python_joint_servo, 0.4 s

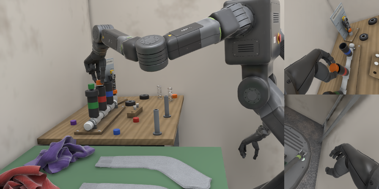R joints -41 14 -6 74 32 6 -17, 59 -280 477, 0 0 -100, 100 0 0, 40, tips 15 20 124, 21 74 126, 4 75 125, -12 75 122, -28 77 109. L joints 63 53 -51 88 72 -67 0, 563 303 981, 0 0 -100, -90 44 0, 26, tips 15 -24 124, 24 -65 126, 6 -66 126, -10 -43 56, -22 -42 51. Torso joints 311. Base. Camera -281 1353 1180, 51 -84 -20, -86 -51 -6
right.servo_j([-0.710, 0.240, -0.105, 1.292, 0.551, 0.113, -0.293])
right.gripper.move(0.040)
right.move_thumb(0.015, 0.020, 0.124)
right.move_index(0.021, 0.074, 0.126)
right.move_middle(0.004, 0.075, 0.125)
right.move_ring(-0.012, 0.075, 0.122)
right.move_little(-0.028, 0.077, 0.109)
left.servo_j([1.105, 0.933, -0.887, 1.531, 1.259, -1.177, 0.005])
left.gripper.move(0.026)
left.move_thumb(0.015, -0.024, 0.124)
left.move_index(0.024, -0.065, 0.126)
left.move_middle(0.006, -0.066, 0.126)
left.move_ring(-0.010, -0.043, 0.056)
left.move_little(-0.022, -0.042, 0.051)
torso.move(0.311)
base.move(0.000, 0.000, 0.000)

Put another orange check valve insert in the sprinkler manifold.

right.move_index(0.021, 0.075, 0.126)
left.servo_j([1.083, 0.935, -0.886, 1.533, 1.253, -1.148, 0.004])
left.gripper.move(0.011)
left.move_thumb(0.017, -0.039, 0.121)
left.move_index(0.023, -0.056, 0.123)
left.move_middle(0.006, -0.060, 0.124)
left.move_ring(-0.010, -0.043, 0.055)
left.move_little(-0.021, -0.041, 0.051)
